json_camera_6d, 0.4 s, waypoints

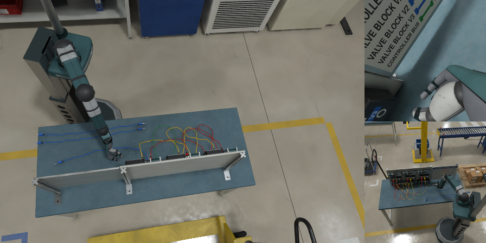R -425 247 1844, 78 54 31, -62 68 38, 11, tips 15 29 125, 16 65 125, 6 43 75. Base. Camera 2802, 11 -37 -92
{"arm": {"position": [-0.425, 0.247, 1.844], "rotation": [0.002, 0.492, -0.870, -0.625, 0.680, 0.383], "gripper": 0.011, "thumb": [0.015, 0.029, 0.125], "index": [0.016, 0.065, 0.125], "middle": [0.006, 0.043, 0.075]}, "base": [0.000, 0.000, 0.000]}

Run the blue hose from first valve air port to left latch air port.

{"arm": {"position": [-0.503, 0.249, 1.834], "rotation": [0.383, 0.331, -0.862, -0.619, 0.785, 0.027], "gripper": 0.010, "thumb": [0.015, 0.028, 0.125], "index": [0.015, 0.066, 0.125], "middle": [0.006, 0.044, 0.075]}, "base": [0.000, 0.000, 0.000]}
